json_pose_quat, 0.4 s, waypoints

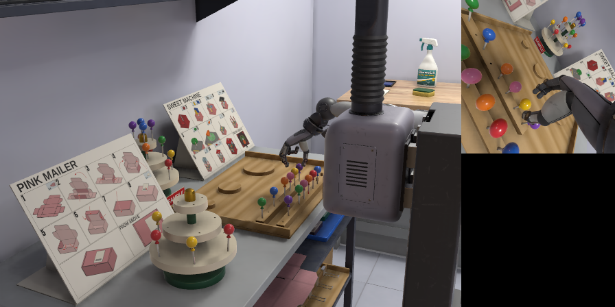R 359 -452 106, 0 0 -100, 95 30 0, 38, tips 13 14 105, 20 65 106, 5 65 105, -8 34 55. Base. Camera -163 1025 676, 43 -84 -32, -90 -44 -3
{"arm": {"position": [0.359, -0.452, 0.106], "rotation": [0.001, -0.591, -0.807, -0.001], "gripper": 0.038, "thumb": [0.013, 0.014, 0.105], "index": [0.020, 0.065, 0.106], "middle": [0.005, 0.065, 0.105], "ring": [-0.008, 0.034, 0.055]}, "base": [0.000, 0.000, 0.000]}

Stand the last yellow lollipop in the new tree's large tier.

{"arm": {"position": [0.360, -0.452, 0.096], "gripper": 0.036, "thumb": [0.013, 0.016, 0.105], "index": [0.020, 0.062, 0.106], "middle": [0.005, 0.064, 0.105]}}
